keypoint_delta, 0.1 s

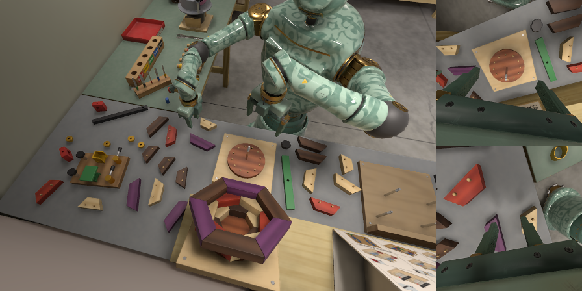R -112 714 538, 0 100 0, 43 0 90, 45. L 146 555 411, -1 100 0, 70 0 -71, 110. Base. Camera 790, -1 87 50, 100 1 0

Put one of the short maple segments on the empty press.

R502496501 L500500500
